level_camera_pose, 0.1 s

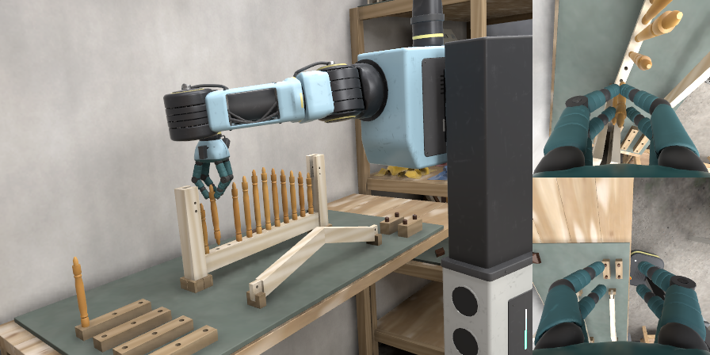R 488 173 1546, 0 100 0, 73 0 -69, 43, tips 19 -30 131, 19 30 131, -19 30 131, -19 -30 131. L -150 254 1247, 0 100 0, 92 0 -40, 0, tips 19 4 130, 19 -9 130, -19 -15 131, -19 14 131. Base. Camera 485, -1 18 98, 100 8 0
R622543636500600500573500431043t500500500i500500500m500500500r500500500 L463563562500600500592500460000t500500500i500500500m500500500r500500500 B500500500

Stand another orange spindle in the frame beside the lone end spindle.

R622543636500600500573500431044i500501500m500501500r500499500 L463564562499600501592502460000t500497499i500503498m500504499r500495499
